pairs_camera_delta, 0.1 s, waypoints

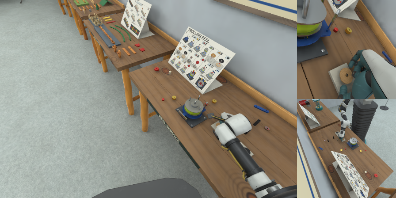R 391 153 781, 1 65 76, 42 -69 59, 30, tips 16 16 107, 16 78 107, 6 44 74, -10 40 66, -21 39 59. Base. Camera 1555, 0 -65 -76

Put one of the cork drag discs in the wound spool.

position x=+1 y=-1 z=+0 grip=-7 thumb thumb_x=+0 thumb_y=+2 thumb_z=+0 index index_x=+0 index_y=-2 index_z=+0 middle middle_x=+0 middle_y=+0 middle_z=+0 ring ring_x=+0 ring_y=+0 ring_z=+0 little little_x=+0 little_y=+0 little_z=-1 | base forward=+0 left=+0 turn_left=+0.0
